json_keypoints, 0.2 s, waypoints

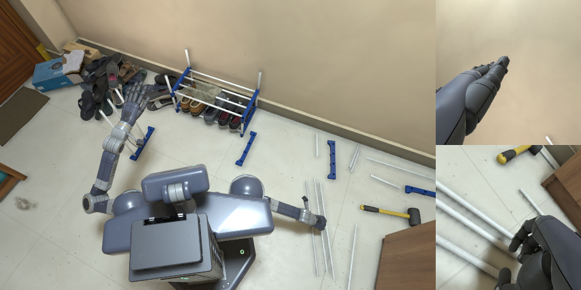R 47 -629 59, 0 0 -100, -17 -99 0, 13, tips 18 27 107, 18 67 108, 7 43 74, -10 40 66, -21 39 60. L 552 169 678, 75 -40 -53, -46 26 -85, 29, tips 56 -104 75, 26 -141 100, 4 -153 102, -17 -145 97, -40 -123 85. Base. Camera -199 -118 1586, 48 -1 -88, -12 -99 -5
{"right": {"points": [46.8, -629.4, 178.8, 49.7, -612.6, 58.9, 44.0, -645.5, 58.8], "thumb": [17.5, 27.0, 106.6], "index": [17.5, 67.4, 108.1], "middle": [6.5, 43.5, 74.4], "ring": [-9.6, 39.8, 66.1], "little": [-21.4, 39.5, 59.6]}, "left": {"points": [462.0, 217.6, 741.3, 540.9, 175.8, 657.4, 563.1, 163.1, 698.8], "thumb": [55.7, -103.5, 74.5], "index": [26.2, -141.0, 100.1], "middle": [4.1, -153.3, 102.0], "ring": [-17.3, -145.0, 97.2], "little": [-40.1, -123.1, 84.7]}, "base": [0.0, 0.0, 0.000]}

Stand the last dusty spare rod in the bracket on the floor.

{"right": {"points": [46.6, -628.1, 177.5, 50.2, -611.8, 57.5, 44.8, -644.9, 57.6], "thumb": [17.5, 26.9, 106.6], "index": [17.3, 68.0, 108.8], "middle": [6.5, 43.5, 74.5], "ring": [-9.7, 39.8, 66.3], "little": [-21.0, 39.5, 58.2]}, "left": {"points": [462.1, 217.7, 742.5, 540.2, 176.2, 657.7, 562.9, 163.7, 698.7], "thumb": [55.8, -103.8, 74.2], "index": [26.5, -143.0, 97.4], "middle": [4.8, -152.9, 102.9]}, "base": [0.0, 0.0, 0.001]}
